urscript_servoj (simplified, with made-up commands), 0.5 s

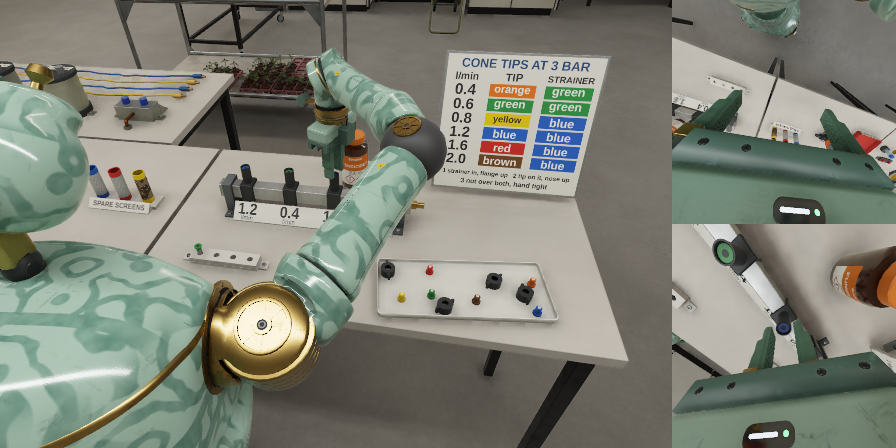R joints 121 37 -110 73 -106 107 -62, 590 -277 136, 0 0 -100, 87 -50 0, 27. L joints 156 41 -90 110 -87 137 -153, 291 166 372, 1 0 -100, 0 100 0, 110. Torso joints 281. Base. Camera -195 -344 674, 75 6 -66, 5 -100 -4
right: servoj([2.1042, 0.6539, -1.9160, 1.2766, -1.8563, 1.8717, -1.0799])
right: rq_move(193)
left: servoj([2.7300, 0.7158, -1.5629, 1.9284, -1.5218, 2.3939, -2.6741])
left: rq_move(0)
set_torso([0.281])
set_base([0.000, 0.000, 0.0000])

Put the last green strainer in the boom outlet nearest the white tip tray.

right: servoj([2.1410, 0.6261, -1.8795, 1.3929, -1.8507, 1.9004, -0.9470])
left: servoj([2.7301, 0.7167, -1.5631, 1.9289, -1.5221, 2.3941, -2.6746])
set_base([0.000, 0.000, 0.0001])
